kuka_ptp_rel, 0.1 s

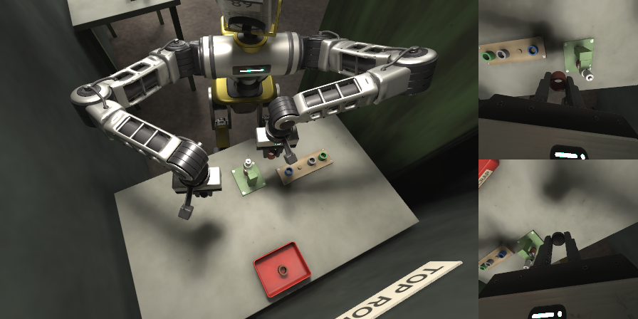R joints 109 38 -96 94 -75 95 -124, 460 -164 194, 0 0 -100, 0 -100 0, 24. L joints 121 24 -106 115 -65 77 -96, 341 47 168, 0 0 -100, 0 -100 0, 28. Torso joints 340. Base. Camera 645 -80 793, -42 3 -91, 8 100 0

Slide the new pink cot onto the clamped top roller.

R: GRIP(0.0)
L: PTP_REL {A1 0.11, A2 -3.76, A3 0.02, A4 -2.87, A5 0.86, A6 -0.61, A7 0.56}
L: GRIP(26.8)
